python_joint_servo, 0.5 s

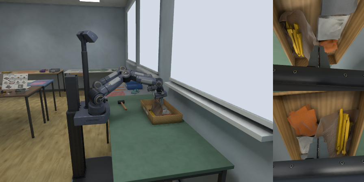R joints -32 75 -78 55 -116 -74 67, 676 -139 171, 20 14 -97, -98 -1 -20, 2. L joints 9 60 33 55 -27 60 -76, 674 81 178, 18 -43 -88, 98 1 20, 2. Torso joints 595. Base. Camera 144 -1588 688, 19 95 -25, 98 -19 0
right.servo_j([-0.560, 1.315, -1.355, 0.962, -2.026, -1.284, 1.161])
right.gripper.move(0.002)
left.servo_j([0.152, 1.053, 0.567, 0.959, -0.471, 1.044, -1.332])
left.gripper.move(0.002)
torso.move(0.595)
base.move(0.000, 0.000, 0.000)

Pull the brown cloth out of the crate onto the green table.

right.servo_j([-0.544, 1.243, -1.328, 0.970, -1.993, -1.313, 1.111])
right.gripper.move(0.000)
left.servo_j([0.146, 1.010, 0.575, 0.972, -0.467, 1.046, -1.327])
